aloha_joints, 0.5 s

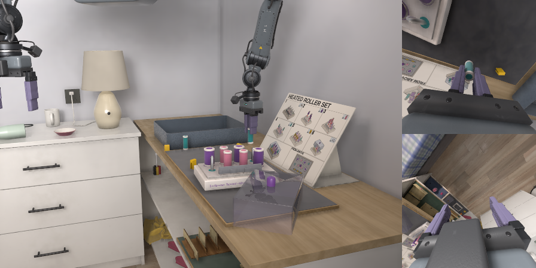R joints 77 10 -98 66 -75 -8 146, 531 -56 332, 0 0 -100, 0 -100 0, 94. L joints -18 76 -98 94 27 -17 -146, -120 487 138, 0 1 -100, -76 -65 0, 22. Torso joints 713. Base. Camera 1366 611 484, -95 -21 -24, -21 98 -1
[-0.319, 1.325, -1.710, 1.644, 0.478, -0.305, -2.553, 0.23, 1.340, 0.180, -1.713, 1.156, -1.312, -0.134, 2.546, 1.00, 0.713, 0.000, 0.000, 0.000]

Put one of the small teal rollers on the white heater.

[-0.144, 1.520, -1.587, 1.824, 0.171, -0.302, -2.617, 0.00, 1.340, 0.180, -1.713, 1.155, -1.312, -0.134, 2.545, 1.00, 0.713, 0.000, 0.000, 0.000]
